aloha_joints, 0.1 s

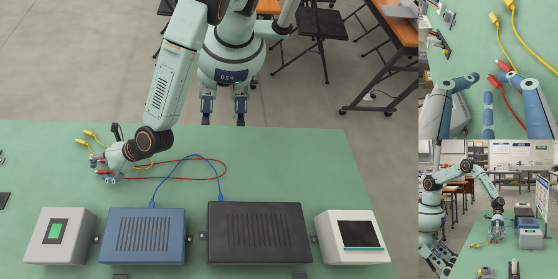R joints 25 52 81 108 -40 123, 499 -438 40, 1 -73 -68, -2 68 -73, 39, tips 0 -27 147, 24 14 147, -24 14 147. Torso joints 230. Base. Camera 806 -148 713, -53 6 -85, 2 100 6
[0.439, 0.914, 1.410, 1.890, -0.697, 2.148, 0.28, 0.000, -0.027, 0.147, 0.024, 0.014, 0.147, -0.024, 0.014, 0.147, 0.230, 0.000, 0.000, 0.000]

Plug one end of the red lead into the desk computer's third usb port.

[0.440, 0.941, 1.397, 1.870, -0.690, 2.169, 0.21, 0.000, -0.022, 0.146, 0.019, 0.011, 0.146, -0.019, 0.011, 0.146, 0.230, 0.000, 0.000, 0.000]
